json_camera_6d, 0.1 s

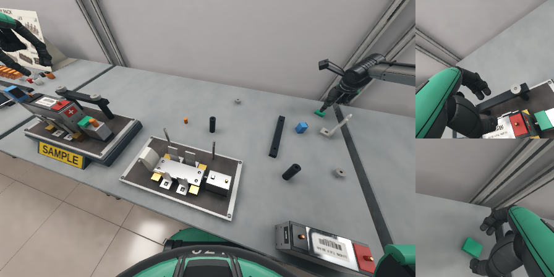R 513 -141 601, -1 62 78, 74 -52 42, 50, tips 15 14 125, 23 80 125, 6 80 126, -10 40 66, -21 39 59. L -436 -184 348, 0 62 79, -17 77 -61, 36, tips 15 -21 124, 24 -72 125, 7 -72 126, -10 -40 66, -22 -39 59. Base. Head 0 45. Camera 436, 0 -61 -79
{"right": {"position": [0.513, -0.141, 0.601], "rotation": [-0.669, -0.586, 0.457, 0.743, -0.518, 0.424], "gripper": 0.050, "thumb": [0.015, 0.014, 0.125], "index": [0.023, 0.080, 0.125], "middle": [0.006, 0.080, 0.126], "ring": [-0.010, 0.040, 0.066], "little": [-0.021, 0.039, 0.059]}, "left": {"position": [-0.436, -0.184, 0.348], "rotation": [0.985, 0.139, -0.105, -0.174, 0.774, -0.608], "gripper": 0.036, "thumb": [0.015, -0.021, 0.124], "index": [0.024, -0.072, 0.125], "middle": [0.007, -0.072, 0.126], "ring": [-0.010, -0.040, 0.066], "little": [-0.022, -0.039, 0.059]}, "base": [0.000, 0.000, 0.000], "head": [0.001, 0.780]}

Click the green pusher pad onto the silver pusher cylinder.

{"right": {"position": [0.515, -0.143, 0.602], "rotation": [-0.656, -0.593, 0.467, 0.755, -0.512, 0.410], "gripper": 0.050, "thumb": [0.015, 0.014, 0.125], "index": [0.023, 0.080, 0.125], "middle": [0.006, 0.080, 0.125], "ring": [-0.010, 0.041, 0.066], "little": [-0.021, 0.039, 0.058]}, "left": {"position": [-0.436, -0.184, 0.348], "rotation": [0.985, 0.139, -0.105, -0.174, 0.774, -0.609], "gripper": 0.037, "thumb": [0.016, -0.021, 0.124], "index": [0.024, -0.072, 0.125], "middle": [0.007, -0.073, 0.126], "ring": [-0.010, -0.040, 0.066], "little": [-0.021, -0.039, 0.059]}, "base": [0.000, 0.000, 0.000], "head": [0.002, 0.780]}
